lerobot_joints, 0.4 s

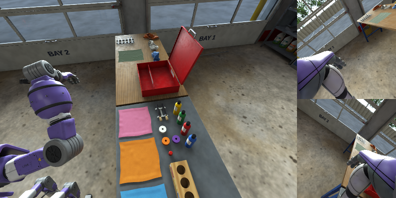R joints 32 106 35 98 104 -90 17, 411 -413 1265, 0 0 -100, 100 0 0, 96, tips 15 -12 123, 21 106 124, 4 106 125, -13 107 122. L joints 161 40 -69 107 104 -113 70, 371 120 1332, 0 0 -100, -100 0 0, 96, tips 15 12 123, 21 -106 124, 4 -106 125, -13 -107 122. Torso joints 417. Base. Camera -109 -773 1734, 64 -8 -76, -14 -99 -2
{"right_j1.pos": 32.4, "right_j2.pos": 106.3, "right_j3.pos": 34.9, "right_j4.pos": 98.4, "right_j5.pos": 103.9, "right_j6.pos": -89.9, "right_j7.pos": 17.5, "right_grip.pos": 100, "right_thumb_x.pos": 14.9, "right_thumb_y.pos": -12.0, "right_thumb_z.pos": 123.1, "right_index_x.pos": 21.1, "right_index_y.pos": 105.7, "right_index_z.pos": 124.2, "right_middle_x.pos": 4.0, "right_middle_y.pos": 106.3, "right_middle_z.pos": 125.3, "right_ring_x.pos": -12.5, "right_ring_y.pos": 106.7, "right_ring_z.pos": 121.6, "left_j1.pos": 161.4, "left_j2.pos": 40.2, "left_j3.pos": -69.0, "left_j4.pos": 106.9, "left_j5.pos": 103.6, "left_j6.pos": -112.6, "left_j7.pos": 70.4, "left_grip.pos": 100, "left_thumb_x.pos": 15.1, "left_thumb_y.pos": 12.0, "left_thumb_z.pos": 123.1, "left_index_x.pos": 21.1, "left_index_y.pos": -105.7, "left_index_z.pos": 124.2, "left_middle_x.pos": 4.0, "left_middle_y.pos": -106.2, "left_middle_z.pos": 125.3, "left_ring_x.pos": -12.5, "left_ring_y.pos": -106.9, "left_ring_z.pos": 121.5, "t1.pos": 416.8, "forward.pos": 0.0, "left.pos": 0.0, "turn_left.pos": 0.0}

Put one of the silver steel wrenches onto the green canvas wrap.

{"right_j1.pos": 32.5, "right_j2.pos": 106.2, "right_j3.pos": 35.0, "right_j4.pos": 98.5, "right_j5.pos": 103.8, "right_j6.pos": -90.1, "right_j7.pos": 17.5, "right_grip.pos": 100, "right_thumb_x.pos": 14.9, "right_thumb_y.pos": -12.0, "right_thumb_z.pos": 123.1, "right_index_x.pos": 21.1, "right_index_y.pos": 105.6, "right_index_z.pos": 124.3, "right_middle_x.pos": 3.9, "right_middle_y.pos": 106.3, "right_middle_z.pos": 125.3, "right_ring_x.pos": -12.6, "right_ring_y.pos": 106.7, "right_ring_z.pos": 121.6, "left_j1.pos": 161.5, "left_j2.pos": 40.3, "left_j3.pos": -69.0, "left_j4.pos": 107.0, "left_j5.pos": 103.7, "left_j6.pos": -112.7, "left_j7.pos": 70.5, "left_grip.pos": 100, "left_thumb_x.pos": 15.1, "left_thumb_y.pos": 12.0, "left_thumb_z.pos": 123.1, "left_index_x.pos": 21.1, "left_index_y.pos": -105.7, "left_index_z.pos": 124.2, "left_middle_x.pos": 4.0, "left_middle_y.pos": -106.2, "left_middle_z.pos": 125.3, "left_ring_x.pos": -12.5, "left_ring_y.pos": -106.9, "left_ring_z.pos": 121.5, "t1.pos": 416.8, "forward.pos": 84.0, "left.pos": 0.0, "turn_left.pos": 0.0}
